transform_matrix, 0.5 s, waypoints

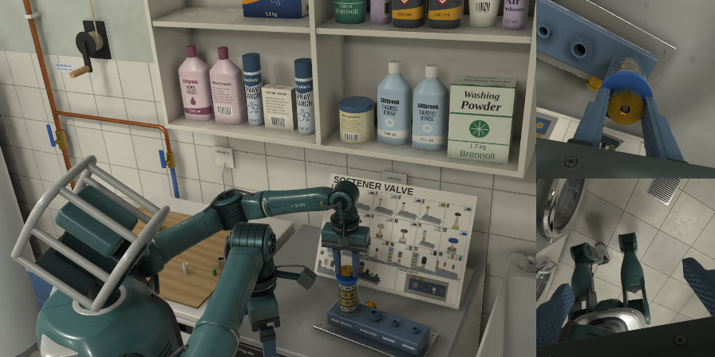R 312 -165 345, 0 0 -100, 0 -100 0, 110. L 584 224 174, 0 0 -100, -84 54 0, 33. Base. Camera 212 -1007 1092, 14 88 -45, 98 -20 -9
right matrix: 1.000 0.000 0.001 0.312 0.000 -1.000 0.002 -0.165 0.001 -0.002 -1.000 0.345; gripper: 0.110
left matrix: -0.543 -0.840 0.000 0.584 -0.840 0.543 -0.002 0.224 0.002 -0.002 -1.000 0.174; gripper: 0.033
base: 0.000 0.000 0.000

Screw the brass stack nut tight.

right matrix: 1.000 0.001 0.001 0.311 0.001 -1.000 0.001 -0.165 0.001 -0.001 -1.000 0.345
left matrix: -0.993 0.119 -0.003 0.584 0.119 0.993 -0.002 0.226 0.003 -0.002 -1.000 0.174; gripper: 0.023
